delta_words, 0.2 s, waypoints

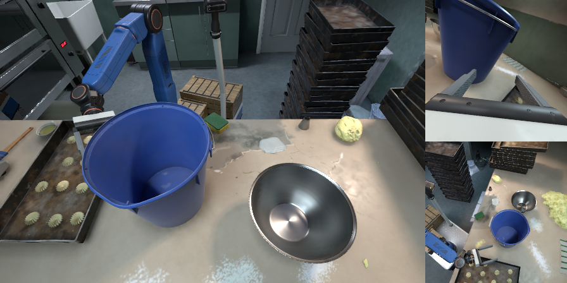R -374 505 390, 49 18 -85, -81 -27 -52, 114. Camera 637, -5 76 64, 100 6 0

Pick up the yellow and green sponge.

R right 47 down 6 away 37 tipaway 4 ccw 1 tipleft 1 close 4
